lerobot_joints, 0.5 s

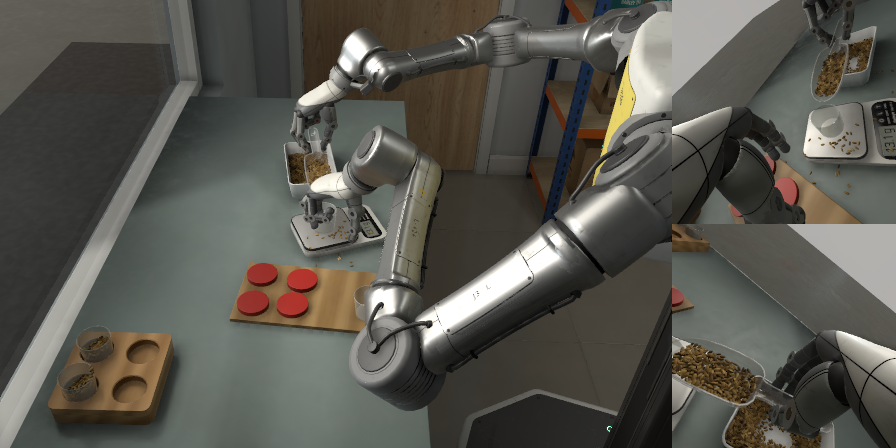R joints 50 52 -53 103 53 -59 33, 705 -193 129, -2 3 -100, 89 46 0, 15, tips 16 35 134, 27 66 135, 7 66 135, -11 47 60. L joints 39 32 -53 126 21 -95 61, 559 61 123, 0 0 -100, -97 23 0, 65, tips 12 -10 134, 26 -92 136, 7 -91 136, -11 -43 71. Torso joints 726. Base. Camera 210 950 863, 29 -74 -61, -93 -36 0
{"right_j1.pos": 50.1, "right_j2.pos": 51.6, "right_j3.pos": -53.0, "right_j4.pos": 103.2, "right_j5.pos": 52.8, "right_j6.pos": -59.4, "right_j7.pos": 33.1, "right_grip.pos": 14, "right_thumb_x.pos": 16.0, "right_thumb_y.pos": 34.9, "right_thumb_z.pos": 134.2, "right_index_x.pos": 26.7, "right_index_y.pos": 66.0, "right_index_z.pos": 135.0, "right_middle_x.pos": 7.0, "right_middle_y.pos": 65.9, "right_middle_z.pos": 134.8, "right_ring_x.pos": -11.2, "right_ring_y.pos": 46.5, "right_ring_z.pos": 60.3, "left_j1.pos": 38.9, "left_j2.pos": 32.0, "left_j3.pos": -53.4, "left_j4.pos": 126.2, "left_j5.pos": 20.6, "left_j6.pos": -95.0, "left_j7.pos": 61.4, "left_grip.pos": 63, "left_thumb_x.pos": 11.9, "left_thumb_y.pos": -10.0, "left_thumb_z.pos": 134.0, "left_index_x.pos": 26.0, "left_index_y.pos": -91.7, "left_index_z.pos": 135.6, "left_middle_x.pos": 6.7, "left_middle_y.pos": -91.5, "left_middle_z.pos": 135.8, "left_ring_x.pos": -10.8, "left_ring_y.pos": -43.2, "left_ring_z.pos": 71.2, "t1.pos": 725.8, "forward.pos": 0.0, "left.pos": 0.0, "turn_left.pos": 0.0}

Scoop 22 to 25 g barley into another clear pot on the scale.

{"right_j1.pos": 49.6, "right_j2.pos": 49.9, "right_j3.pos": -54.4, "right_j4.pos": 105.4, "right_j5.pos": 47.5, "right_j6.pos": -61.8, "right_j7.pos": 36.5, "right_grip.pos": 0, "right_thumb_x.pos": 13.0, "right_thumb_y.pos": 58.0, "right_thumb_z.pos": 125.1, "right_index_x.pos": 23.8, "right_index_y.pos": 53.7, "right_index_z.pos": 130.5, "right_middle_x.pos": 5.9, "right_middle_y.pos": 55.6, "right_middle_z.pos": 130.0, "right_ring_x.pos": -11.2, "right_ring_y.pos": 45.7, "right_ring_z.pos": 60.8, "left_j1.pos": 38.9, "left_j2.pos": 32.0, "left_j3.pos": -53.4, "left_j4.pos": 126.2, "left_j5.pos": 20.5, "left_j6.pos": -95.0, "left_j7.pos": 61.4, "left_grip.pos": 64, "left_thumb_x.pos": 11.8, "left_thumb_y.pos": -9.1, "left_thumb_z.pos": 134.0, "left_index_x.pos": 26.0, "left_index_y.pos": -91.8, "left_index_z.pos": 135.6, "left_middle_x.pos": 6.6, "left_middle_y.pos": -91.6, "left_middle_z.pos": 135.8, "left_ring_x.pos": -10.8, "left_ring_y.pos": -43.2, "left_ring_z.pos": 71.3, "t1.pos": 725.8, "forward.pos": 0.0, "left.pos": -0.1, "turn_left.pos": 0.0}
